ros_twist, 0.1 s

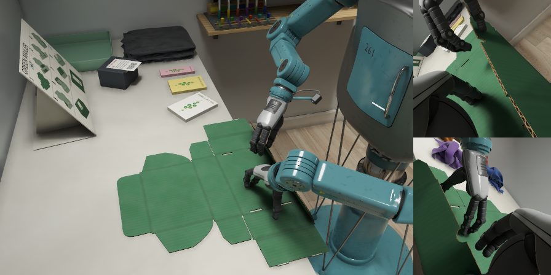R 392 -41 66, 14 10 -99, 80 57 17, 37, tips 14 23 124, 21 75 125, 5 75 125. L 447 95 15, 9 -1 -100, -18 98 -2, 96, tips 16 12 122, 21 -106 124, 4 -107 125. Base. Camera 735 675 722, -19 -76 -62, -97 25 -1

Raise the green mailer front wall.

right_twist: {linear: {x: -0.107, y: 0.002, z: 0.006}, angular: {x: 0.25, y: -0.35, z: 0.00}}
right_gripper: {position: 0.036}
right_thumb: {thumb_x: 0.000, thumb_y: 0.000, thumb_z: 0.000}
right_index: {index_x: 0.000, index_y: 0.000, index_z: 0.000}
right_middle: {middle_x: 0.000, middle_y: 0.000, middle_z: 0.000}
left_twist: {linear: {x: 0.000, y: 0.000, z: 0.000}, angular: {x: 0.00, y: 0.00, z: 0.00}}
left_gripper: {position: 0.089}
left_thumb: {thumb_x: 0.000, thumb_y: 0.000, thumb_z: 0.000}
left_index: {index_x: 0.000, index_y: 0.000, index_z: 0.000}
left_middle: {middle_x: 0.000, middle_y: 0.000, middle_z: 0.000}
cmd_vel: {linear: {x: 0.000, y: 0.000}, angular: {z: 0.00}}
